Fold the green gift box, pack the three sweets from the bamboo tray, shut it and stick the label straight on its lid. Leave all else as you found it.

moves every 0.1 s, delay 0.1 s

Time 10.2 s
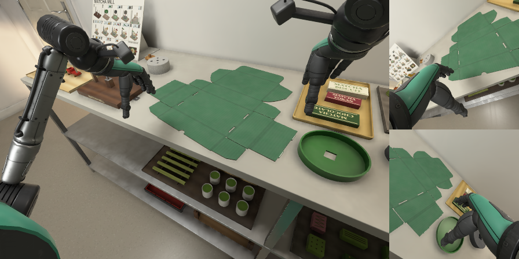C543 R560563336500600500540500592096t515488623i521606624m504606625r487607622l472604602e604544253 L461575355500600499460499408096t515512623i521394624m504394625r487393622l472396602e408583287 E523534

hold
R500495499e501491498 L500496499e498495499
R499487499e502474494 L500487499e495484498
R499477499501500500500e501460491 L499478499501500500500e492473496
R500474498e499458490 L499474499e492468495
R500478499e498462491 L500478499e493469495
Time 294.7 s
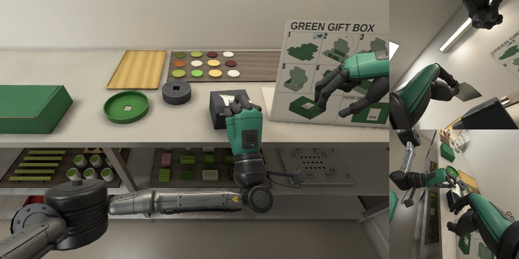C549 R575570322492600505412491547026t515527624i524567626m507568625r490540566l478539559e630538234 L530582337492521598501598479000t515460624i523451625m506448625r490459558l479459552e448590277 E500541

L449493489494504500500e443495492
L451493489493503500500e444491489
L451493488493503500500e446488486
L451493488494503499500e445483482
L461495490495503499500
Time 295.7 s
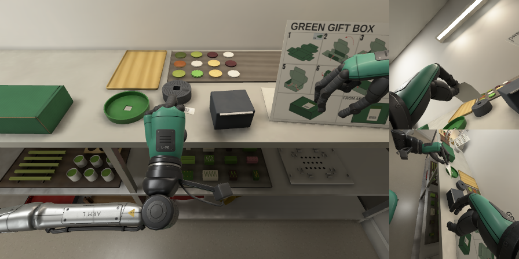C549 R575570322492600505412491547026t515527624i524567626m507568625r490540566l478539559e630538234 L494578328501537593499593463000t515460624i523451625m506448625r490458556l478458551e407583268 E500541

hold
hold
hold
L500500500t504482493i499505498r500499500
hold
L499500500
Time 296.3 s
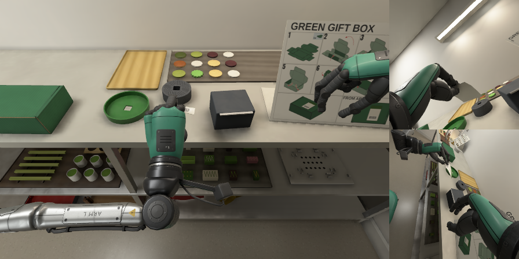C549 R575570322492600505412491547026t515527624i524567626m507568625r490540566l478539559e630538234 L494578328501537593499593463000t515460624i524451625m506448625r490458556l478458551e407583268 E500541

hold
L500500500
hold
B500504500
B501511500
B502519500
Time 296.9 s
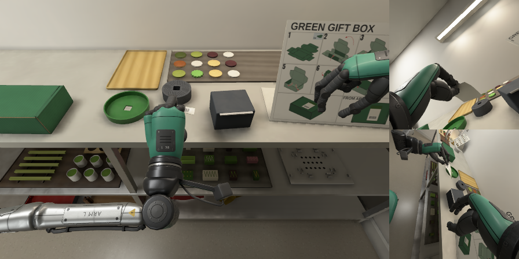C549 R575570322492600505412491547026t515527624i524567626m507568625r490540566l478539559e630538234 L494578328501537593499593463000t515460624i524451625m506448625r490457556l478458551e407583268 E500541

B503527500
B504534500
B505541500
B506547500
B506553500
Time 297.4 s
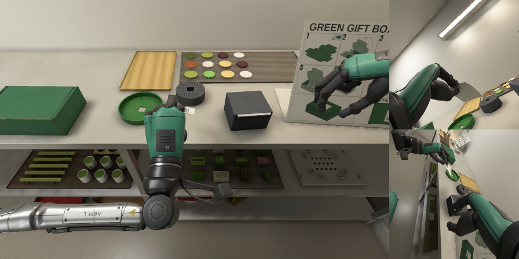C549 R575570322492600505412491547026t515527624i524567626m507568625r490540566l478539559e630538234 L494578328501537593499593463000t515460624i524451625m506448625r490457556l478458551e407583268 E500541

B507558500
Lt504481492 B507563500
B508566500
B508569500
B508571500
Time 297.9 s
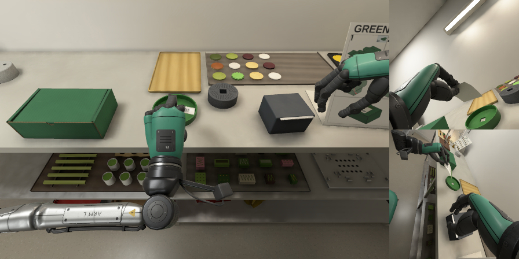C549 R575570322492600505412491547026t515527624i524567626m507568625r490540566l478539559e630538234 L494578328501537593499593463000t515460624i524451625m506448625r490457556l478458551e407583268 E500541

B508572500
B508571500
B509571500
B508569500
B508567500
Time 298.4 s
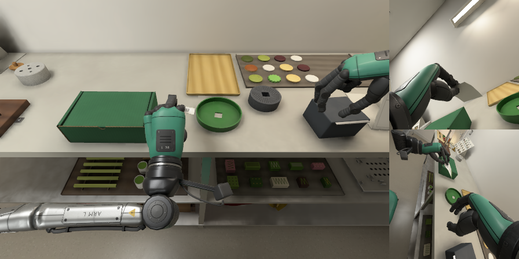C549 R576570322493600505412491547026t515527624i524567626m507568625r490540566l478539559e631538234 L494578328501537593500593463000t515460624i524451625m506448625r490457556l478458551e407583268 E500541

B507563500
B507559500
B506554500
B506548500
B505542500
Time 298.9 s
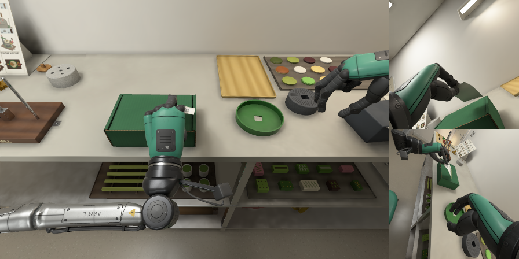C549 R576570322493600505412491547026t515527624i524567626m507568625r490540566l478539559e631538234 L494578328501537593500593463000t515460624i524451625m506448625r490457556l478458551e408583268 E500541

B504535501
B503528501
B502520500
B501513499
hold
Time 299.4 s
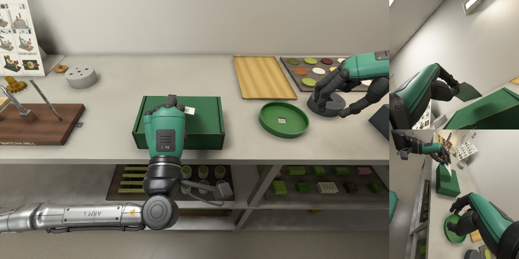C549 R576570322493600504412492547026t515527624i524567626m507568625r490540566l478539559e631538234 L494578328501537593500593463000t515460624i524451625m506448625r490457556l478458551e407583268 E500541

hold
hold
hold
hold
R495500501 L499500502
